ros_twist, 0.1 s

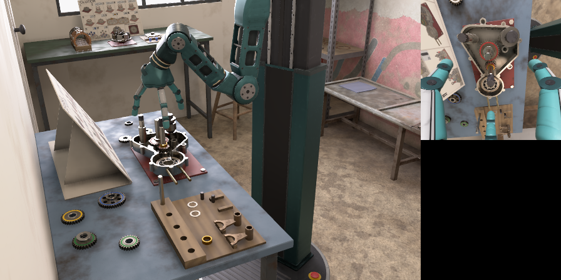R 330 -150 966, -1 0 -100, -51 86 0, 148, tips 0 -84 153, 72 42 152, -72 42 153. Base. Camera 1091 813 1451, -64 -64 -43, -69 72 -3

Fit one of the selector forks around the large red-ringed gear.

twist: {linear: {x: 0.010, y: 0.030, z: 0.020}, angular: {x: 0.00, y: 0.00, z: 0.00}}
gripper: {position: 0.148}
thumb: {thumb_x: 0.000, thumb_y: 0.026, thumb_z: 0.001}
index: {index_x: -0.018, index_y: -0.012, index_z: 0.001}
middle: {middle_x: 0.010, middle_y: -0.003, middle_z: -0.001}
cmd_vel: {linear: {x: 0.000, y: 0.000}, angular: {z: 0.00}}
